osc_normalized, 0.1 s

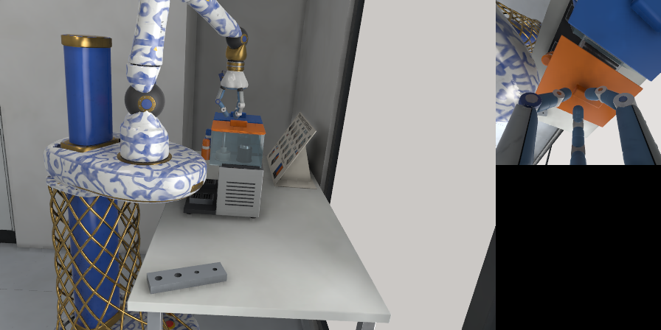R 180 311 1081, 1 1 -100, 86 50 2, 25, tips 0 -21 145, 17 10 144, -18 10 145. Base. Camera 815 -859 1349, -41 85 -32, 89 46 9

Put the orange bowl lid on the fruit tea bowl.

[0.005, -0.001, 0.038, 0.000, 0.000, 0.000, 0.57, 0.000, -0.010, -0.001, 0.009, 0.007, 0.003, -0.012, 0.007, 0.003, 0.000, 0.000, 0.000]
